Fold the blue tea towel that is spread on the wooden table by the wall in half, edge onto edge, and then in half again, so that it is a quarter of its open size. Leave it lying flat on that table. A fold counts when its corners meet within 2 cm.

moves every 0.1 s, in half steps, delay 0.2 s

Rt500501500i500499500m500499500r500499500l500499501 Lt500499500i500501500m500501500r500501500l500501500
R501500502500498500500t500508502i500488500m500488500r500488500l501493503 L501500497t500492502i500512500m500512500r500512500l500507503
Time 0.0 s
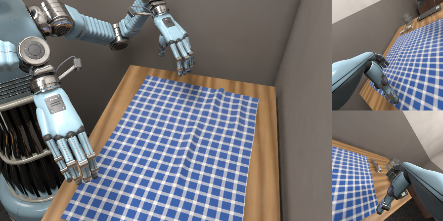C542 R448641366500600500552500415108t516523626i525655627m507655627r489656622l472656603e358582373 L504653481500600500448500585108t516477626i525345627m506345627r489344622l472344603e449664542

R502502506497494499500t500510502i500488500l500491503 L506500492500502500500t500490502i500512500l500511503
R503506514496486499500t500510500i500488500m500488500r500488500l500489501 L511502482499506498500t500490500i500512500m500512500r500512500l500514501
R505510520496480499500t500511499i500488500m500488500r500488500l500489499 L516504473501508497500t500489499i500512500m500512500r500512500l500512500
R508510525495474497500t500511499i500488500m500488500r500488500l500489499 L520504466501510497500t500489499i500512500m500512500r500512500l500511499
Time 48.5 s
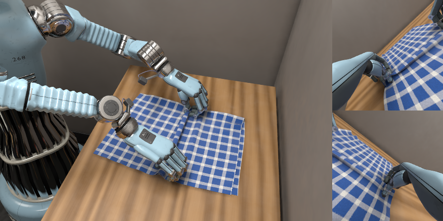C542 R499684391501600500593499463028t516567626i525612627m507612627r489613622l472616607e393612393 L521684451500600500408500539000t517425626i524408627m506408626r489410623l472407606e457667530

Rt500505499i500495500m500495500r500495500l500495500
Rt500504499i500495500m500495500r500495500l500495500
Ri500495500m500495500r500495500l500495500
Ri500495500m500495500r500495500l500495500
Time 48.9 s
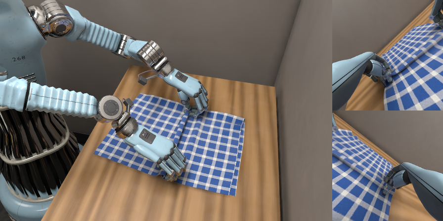C542 R499684391501600500593499463019t516572626i525608627m507607627r489607622l472610607e393612393 L521684451500600500408500539000t517425626i524408627m506408626r489410623l472407606e457667530

Ri500495500m500495500r500495500l501495500
Rt500502500i500495500m500495500r500495500l501495500
Rt500507499i500495500m500495500r500495500l500495500
Rt500502499i500495500m500495500r500495500l500495500
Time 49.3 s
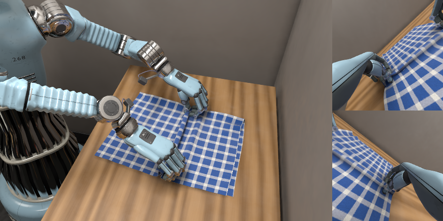C542 R499684391500600500593500463011t516574627i525602627m507601627r489600623l472604607e393612393 L521684451500600500408500539000t517425626i524408627m506408626r489410623l472407606e457667530

Rt500496500i500495500m500495500r500495500l500495500
Rt500495501i500495500m500495500r500495500l500495500
Ri500495500m500495500r500495500l500495499
Ri500494500m500494500
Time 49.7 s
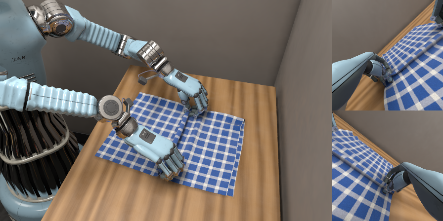C542 R499684391500600500593500463007t516573627i525597627m507596627r489594622l472597607e393612393 L521684451500600500408500539000t517425626i524408627m506408626r489410623l472407606e457667530

Ri500494500l500498500
Rt501502498i499497499m500498499
Rt501509495i498494497m499496498
Rt502516492i497491496m499494497
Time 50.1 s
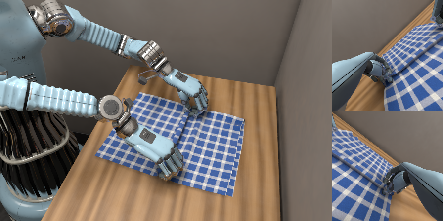C542 R499683391500600500593500463005t516571628i526593628m507592628r489590622l472593606e393611393 L521684451500600500408500539000t517425626i524408627m506408626r489410623l472407606e457667530

Rt502517493i497490497
hold
Ri498491497
hold
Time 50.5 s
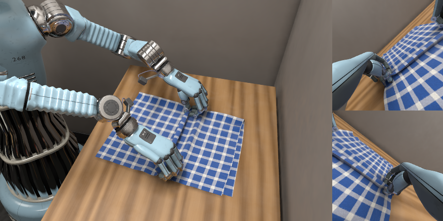C542 R499684391500600500593500463001t516574626i524592627m507592627r489590622l472593606e393612393 L521684451500600500408500539000t517425626i524408627m506408626r489410623l472407606e457667530

Rt501514494
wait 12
R498510501501500502500t501512495i498493497m499496498r500502500l500502500
R498510501501500504500t500505500i500503500m500505500r500510501l500509501
R496510501t500495502i501515501m500513500r500514500l500517501
R494510502t500493501i501518501m500514500r500518500
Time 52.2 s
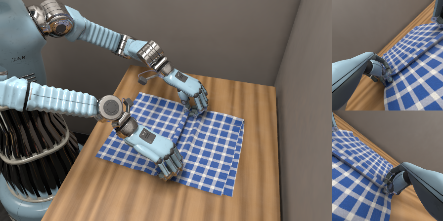C542 R499684391500600500593501463001t516575626i524592627m506592627r489591623l472594606e393611393 L521684451500600500408500539000t517425626i524408627m506408626r489410623l472407606e457667530

R492510503i500518500m500515500r500513499l501511499
R491510503t500492498i499512500m500511500l500507499
R492510503t501497497i499508500m500509500
R492510503t501497498
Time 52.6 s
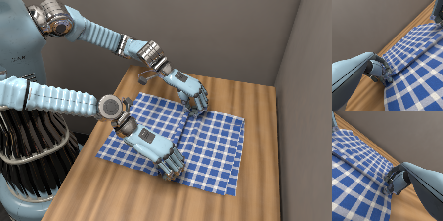C542 R498684391499600501593501463022t516572626i525611627m506609627r489610622l472611607e393611392 L521684451500600500408500539000t517425626i524408627m506408626r489410623l472407606e457667530

R492508501t500500501
R492508501t499498502i501501501
Rt499497500i501499501m500500501
Rt500500499i501501500m500501500l500499500
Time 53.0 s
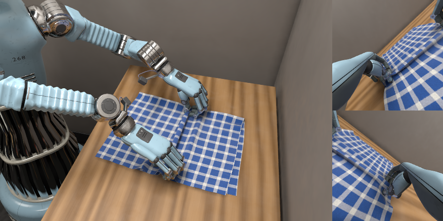C542 R496683392499600501593501463031t517569628i524617627m506615627r489612622l472615607e392610391 L521684451500600500408500539000t517425626i524408627m506408626r489410623l472407606e457667530

Rt500506501i500499500m500499500
Rt500508500i500497500
Rt500508499i500496500m500498500
Rt500505499
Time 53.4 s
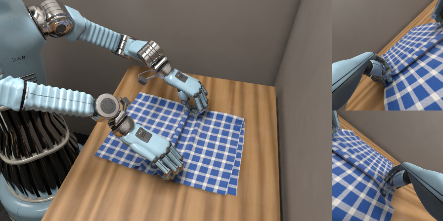C542 R496684392499600501593501463028t516572627i525616627m506615627r489612622l472614607e392610391 L521684451500600500408500539000t517425626i524408627m506408626r489410623l472407606e457667530

Rt500502500r500499500
hold
Rt500498500i500500501
Rt500497500m500500501l501499500
R500508500t501500500i500502501m500502501r500502500l500501500
